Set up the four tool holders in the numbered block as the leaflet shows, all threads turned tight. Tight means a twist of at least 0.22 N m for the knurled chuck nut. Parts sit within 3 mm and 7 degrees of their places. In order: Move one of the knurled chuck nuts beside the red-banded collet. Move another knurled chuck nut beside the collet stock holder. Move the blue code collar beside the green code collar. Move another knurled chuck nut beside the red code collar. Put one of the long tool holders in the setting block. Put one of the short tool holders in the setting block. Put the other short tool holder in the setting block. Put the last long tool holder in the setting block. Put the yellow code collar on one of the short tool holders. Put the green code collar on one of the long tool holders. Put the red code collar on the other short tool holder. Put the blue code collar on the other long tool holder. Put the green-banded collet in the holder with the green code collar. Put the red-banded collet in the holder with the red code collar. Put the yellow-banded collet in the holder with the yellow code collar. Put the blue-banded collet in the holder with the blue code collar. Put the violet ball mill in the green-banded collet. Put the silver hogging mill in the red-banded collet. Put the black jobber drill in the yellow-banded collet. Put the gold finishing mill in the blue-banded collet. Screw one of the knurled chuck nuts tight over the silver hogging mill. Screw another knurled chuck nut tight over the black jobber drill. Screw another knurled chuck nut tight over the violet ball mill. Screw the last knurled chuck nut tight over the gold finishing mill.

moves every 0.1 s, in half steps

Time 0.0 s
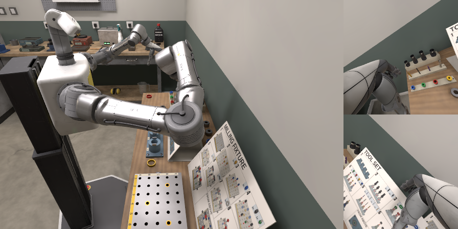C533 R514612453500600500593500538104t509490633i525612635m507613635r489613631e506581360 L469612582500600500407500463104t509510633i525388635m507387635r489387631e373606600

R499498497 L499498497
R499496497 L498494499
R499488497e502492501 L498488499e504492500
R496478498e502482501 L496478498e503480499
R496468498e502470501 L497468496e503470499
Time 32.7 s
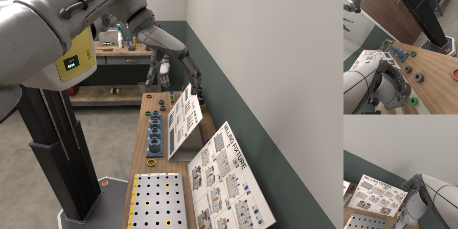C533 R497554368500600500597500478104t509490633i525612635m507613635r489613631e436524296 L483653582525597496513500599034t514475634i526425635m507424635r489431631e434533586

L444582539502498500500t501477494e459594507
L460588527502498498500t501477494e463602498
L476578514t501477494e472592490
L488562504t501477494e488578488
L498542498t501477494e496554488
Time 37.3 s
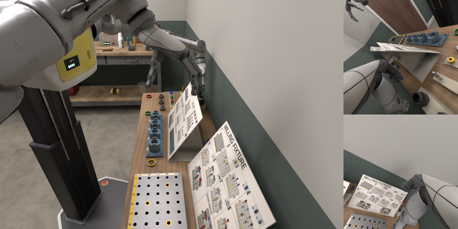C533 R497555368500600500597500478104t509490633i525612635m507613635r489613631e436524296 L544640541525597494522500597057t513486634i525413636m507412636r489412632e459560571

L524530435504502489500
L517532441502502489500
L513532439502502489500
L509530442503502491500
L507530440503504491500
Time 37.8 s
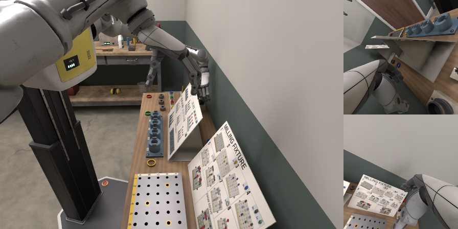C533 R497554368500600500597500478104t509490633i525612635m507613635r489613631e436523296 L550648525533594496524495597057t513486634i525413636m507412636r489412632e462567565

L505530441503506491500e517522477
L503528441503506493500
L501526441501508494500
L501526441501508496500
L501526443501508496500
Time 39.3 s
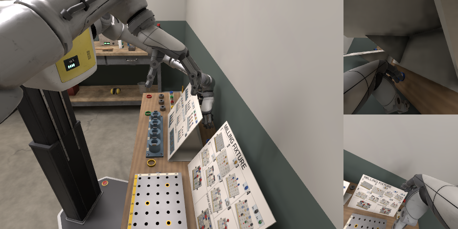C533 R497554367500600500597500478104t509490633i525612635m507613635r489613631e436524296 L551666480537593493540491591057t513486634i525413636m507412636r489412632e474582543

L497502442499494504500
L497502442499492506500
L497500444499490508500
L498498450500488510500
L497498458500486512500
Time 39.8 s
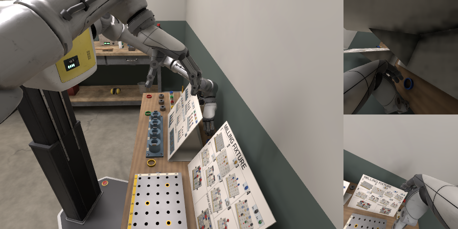C533 R497554367500600500597500478104t509490633i525612635m507613635r489613631e436524296 L551667465530595495533495594057t513486634i525413636m507412636r489412632e478585534

L499496466500486512500
L500496474498488512500
L499496480498488512500
L497496484498488512500
L498496488498488512500
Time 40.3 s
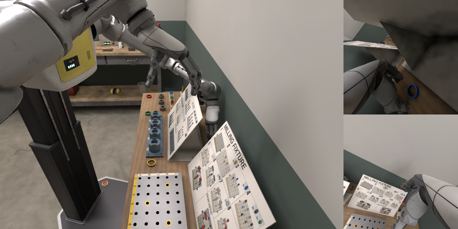C533 R497554367500600500597500478104t509490633i525612635m507613635r489613631e436524296 L550667458519598497522499597057t513486634i525413636m507412636r489412632e480586529

L499496492499492508500
L497496496501496504500
hold
hold
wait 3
L498500502
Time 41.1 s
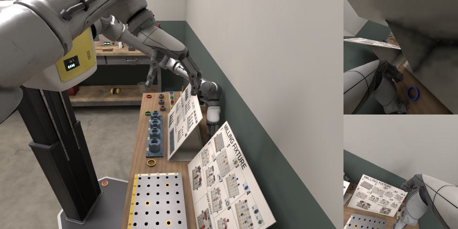C533 R497554367500600500597500478104t509490633i525612635m507613635r489613631e436524296 L550667458515599497519500598057t513486634i525413636m507412636r489412632e481586527

hold
hold
hold
Le514482498
Le529458501
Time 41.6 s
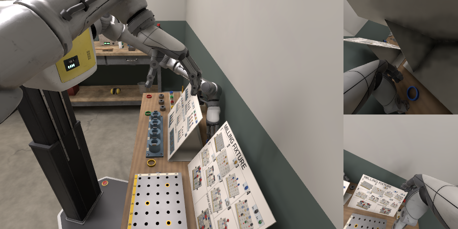C533 R497554367500600500597500478104t509490633i525612635m507613635r489613631e436524296 L550667458515599497519500598057t513486634i525413636m507412636r489412632e482585528

L498496500e540440500
Le542434495
Le541438487
L498498502e537444480
Le534448474
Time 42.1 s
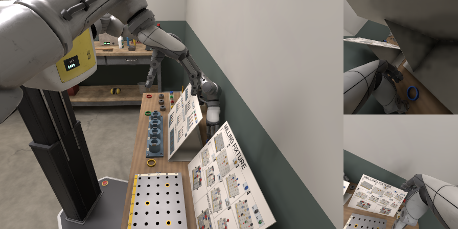C533 R497555367500600500597500478104t509490633i525612635m507613635r489613631e436523296 L550667458516599498518500598057t513486634i525413636m507412636r489412632e492568527

Le533452468
Le531456465
Le528462461
L496496501e521474466
Le511490478
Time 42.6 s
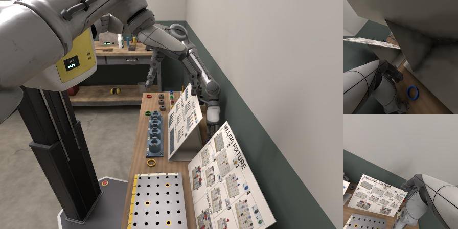C533 R497554367500600500597500478104t509490633i525612635m507613635r489613631e436523296 L550667458516599497518500598057t513486634i525413636m507412636r489412632e499556521

hold
L498498500
hold
hold
L496510501
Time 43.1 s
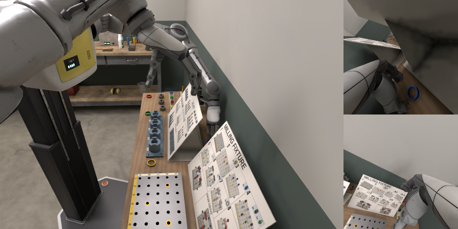C533 R497554367500600500597500478104t509490633i525612635m507613635r489613631e436523296 L550667458515599497519500598057t513486634i525413636m507412636r489412632e499556520

L496526499498502500500
L496538499498504500500
L496542501
L496538501
L496532501
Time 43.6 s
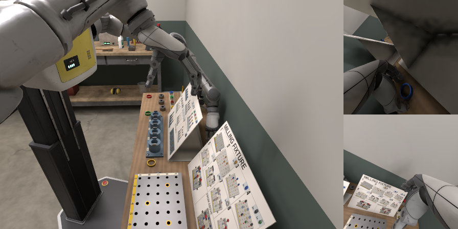C533 R497554367500600500597500478104t509490633i525612635m507613635r489613631e436523296 L550677458515599496520501598057t513486634i525413636m507412636r489412632e497566516

L498520500e498522476
hold
L498498500
hold
Lt500499500i500501500m500502500r500501500
L498498500t501495500i500505500m500505500r500505500
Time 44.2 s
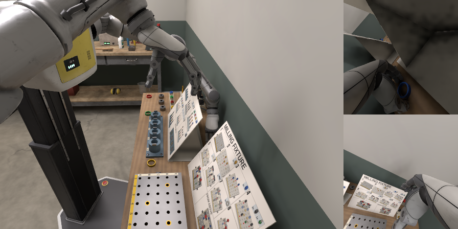C533 R497554367500600500597500478104t509490633i525612635m507613635r489613631e436524296 L550679458515599496520501598057t513486634i525413636m507412636r489412632e496568514

L498502500t501492500i500508500m500508499r500508500
Lt502490500i500510500m500510499r500510500
L496500501502500500500t502489500i500511500m500511500r500511500
Lt500497500i500505500m499500500r500505500
Lt500497499i500503499m500500499r500503500
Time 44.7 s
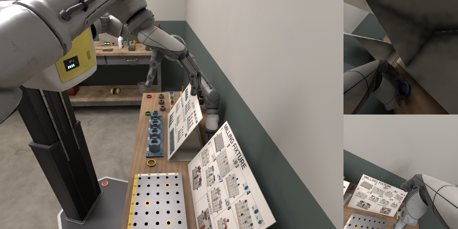C533 R497554367500600500597500478104t509490633i525612635m507613635r489613631e436524296 L550680457515599497520500598037t514476634i525422636m507424636r489425632e496568514

Lt500492498i499504499m500501499
Lt501488497i499507498m500503499
L498498502t500490498
L499482504500502498500t500489498i499509498m500505499r500502500
L497462507501504494500t500492499m500504500
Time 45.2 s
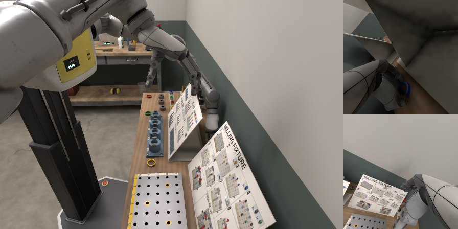C533 R497555367500600500597500478104t509490633i525612635m507613635r489613631e436524296 L550680458515599497520500598035t515474634i525422635m506423635r489426632e497568515

L494452511500508490500t500494499i500507499m500503500
L492456513500512490500t500493499
L493464517500514488500t500492498i500505499
L494470523500514488500t500492498
L495478529500514488500t500492498i499505499e492482528
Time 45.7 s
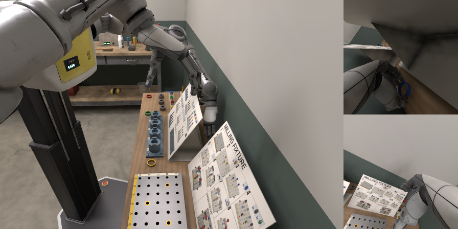C533 R497554367500600500597500478104t509490633i525612635m507613635r489613631e436524296 L549669462525597495530497595036t514475634i526423635m506424635r489428632e497558525

L496482535500514488500t500492499e490486528
L497484545500514488500t500492499e487496532
L496488553498512490500t500492499e482502537
L497492559498510490500t500492498
L497494559499508492500t500492498
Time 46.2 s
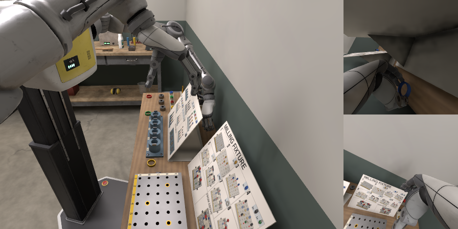C533 R497555367500600500597500478104t509490633i525612635m507613635r489613631e436524296 L550665474534594491540494591036t514475634i525423635m506424635r489428632e493555535

L498494561501506494500t500492498
L499492559501502496500t500492499
L499492559t500492499e484500525
L501488559499498496500t500492499m500502499e487494522
L499488557500496498500t500492499e482494525
